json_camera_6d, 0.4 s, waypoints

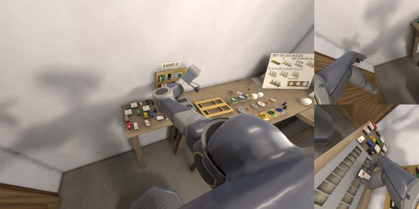R 127 -35 777, 5 52 85, -92 35 -17, 17, tips 16 31 124, 23 63 125, 6 62 125, -10 43 55, -22 42 51. L -467 172 211, 0 71 70, 57 58 -59, 96, tips 15 12 123, 21 -106 124, 4 -106 125, -13 -107 122, -28 -104 102. Base. Head -35 45. Camera 586, 0 -71 -70
{"right": {"position": [0.127, -0.035, 0.777], "rotation": [0.385, 0.777, -0.498, -0.922, 0.351, -0.165], "gripper": 0.017, "thumb": [0.016, 0.031, 0.124], "index": [0.023, 0.063, 0.125], "middle": [0.006, 0.062, 0.125], "ring": [-0.010, 0.043, 0.055], "little": [-0.022, 0.042, 0.051]}, "left": {"position": [-0.467, 0.172, 0.211], "rotation": [0.823, -0.399, 0.404, 0.568, 0.577, -0.587], "gripper": 0.096, "thumb": [0.015, 0.012, 0.123], "index": [0.021, -0.106, 0.124], "middle": [0.004, -0.106, 0.125], "ring": [-0.013, -0.107, 0.122], "little": [-0.028, -0.104, 0.102]}, "base": [0.000, 0.000, 0.000], "head": [-0.604, 0.778]}

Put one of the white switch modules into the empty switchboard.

{"right": {"position": [0.137, -0.036, 0.783], "rotation": [0.395, 0.771, -0.499, -0.917, 0.363, -0.165], "gripper": 0.002, "thumb": [0.016, 0.047, 0.119], "index": [0.022, 0.056, 0.122], "middle": [0.006, 0.054, 0.122], "ring": [-0.010, 0.043, 0.055], "little": [-0.022, 0.042, 0.051]}, "left": {"position": [-0.467, 0.172, 0.211], "rotation": [0.823, -0.399, 0.404, 0.568, 0.578, -0.586], "gripper": 0.096, "thumb": [0.015, 0.012, 0.123], "index": [0.021, -0.106, 0.124], "middle": [0.004, -0.106, 0.125], "ring": [-0.013, -0.107, 0.122], "little": [-0.028, -0.104, 0.102]}, "base": [0.000, 0.000, 0.000], "head": [-0.603, 0.778]}
